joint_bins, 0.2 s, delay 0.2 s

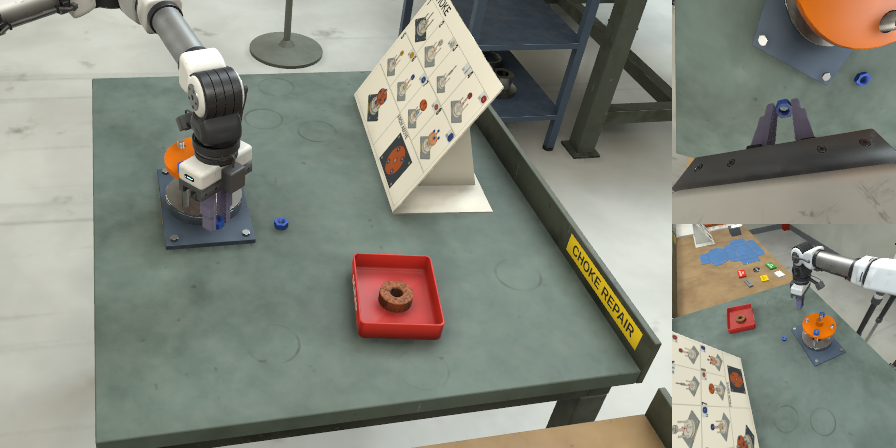R joints -19 100 94 106 82 84 -24, 647 -274 94, 0 -1 -100, 88 47 0, 21. Torso joints 662. Base. Camera 323 -1219 896, 39 68 -62, 90 -43 10

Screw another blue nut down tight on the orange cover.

110 141 120 135 114 128 53 0 127 128 128 128
